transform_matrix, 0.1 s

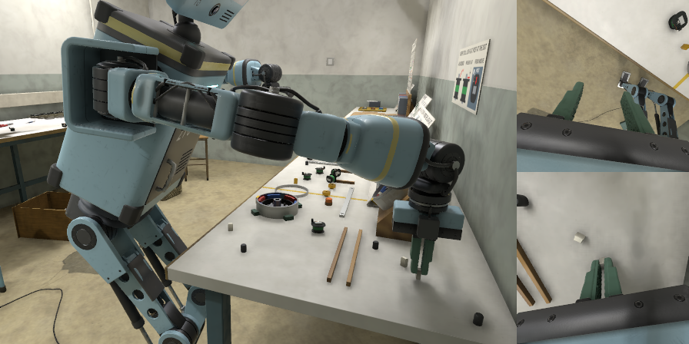R 647 -277 30, 1 -2 -100, 98 -18 1, 7. L 265 463 169, -1 0 -100, 12 -99 0, 58. Base. Camera 433 -896 385, -15 95 -28, 99 15 0
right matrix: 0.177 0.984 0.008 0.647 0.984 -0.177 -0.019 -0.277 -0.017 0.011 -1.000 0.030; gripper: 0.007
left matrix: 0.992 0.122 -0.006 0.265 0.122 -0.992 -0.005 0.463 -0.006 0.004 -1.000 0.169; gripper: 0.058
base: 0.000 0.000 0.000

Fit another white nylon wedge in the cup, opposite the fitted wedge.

right matrix: 0.178 0.984 0.008 0.648 0.984 -0.178 -0.019 -0.276 -0.017 0.012 -1.000 0.050; gripper: 0.000
left matrix: 0.992 0.122 -0.005 0.265 0.122 -0.992 -0.005 0.463 -0.006 0.004 -1.000 0.169
